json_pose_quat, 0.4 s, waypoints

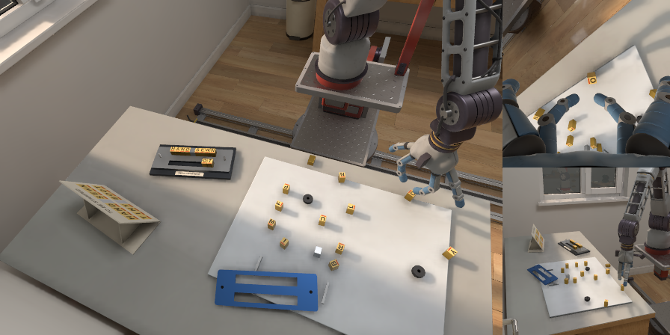R 662 283 83, 0 -1 -100, 57 82 -1, 126, tips 18 -98 131, 18 104 128, -18 20 147, -18 -20 147. Camera 1184 109 758, -50 -29 -82, -39 92 -8
{"arm": {"position": [0.662, 0.283, 0.083], "rotation": [0.002, 0.299, 0.954, -0.007], "gripper": 0.126, "thumb": [0.018, -0.098, 0.131], "index": [0.018, 0.104, 0.128], "middle": [-0.018, 0.020, 0.147], "ring": [-0.018, -0.020, 0.147]}}

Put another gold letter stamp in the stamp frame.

{"arm": {"position": [0.657, 0.303, 0.061], "rotation": [0.001, 0.227, 0.974, -0.003], "index": [0.018, 0.104, 0.129], "middle": [-0.018, 0.019, 0.147], "ring": [-0.018, -0.020, 0.146]}}
